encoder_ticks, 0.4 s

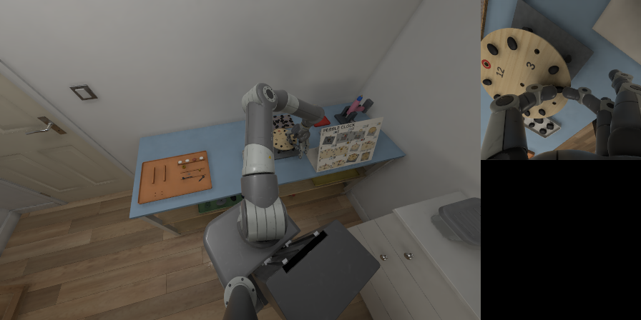R joints 30 71 -55 86 51 74 46, 363 -545 107, 12 4 -99, -98 -13 -13, 8, tips 0 -19 159, 30 95 176, 0 13 161, -30 95 176. Torso joints 883. Base. Head -34 57. Camera -2 116 939, 46 -31 -83, -56 -83 0
2387,2855,1427,3026,2630,2886,2570,8,0,-19,159,30,95,176,0,13,161,-30,95,176,883,0,0,2048,1662,2692

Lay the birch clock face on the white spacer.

2420,2878,1435,2982,2636,2886,2570,0,0,-1,147,30,94,176,0,-10,147,-30,95,176,883,0,0,2048,1663,2692
